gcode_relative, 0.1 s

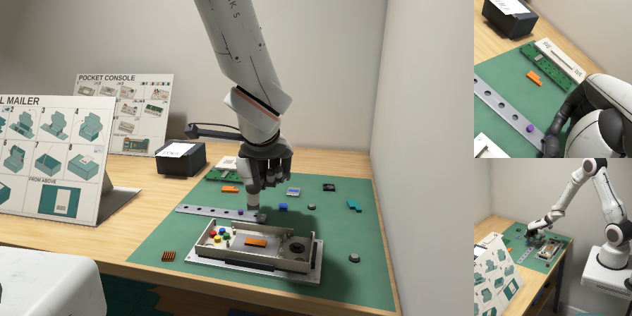R 580 -193 846, 2 0 -100, 100 8 2, 0, tips 24 53 155, 26 79 157, 9 62 100, -14 58 89, -30 56 81. Base. Camera -42 -303 1199, 91 21 -36, 21 -98 -4

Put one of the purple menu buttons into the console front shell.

G91 G1 X-5.5 Y0.9 Z2.1 A-0.4 B0.2 C-3.8 S0.0
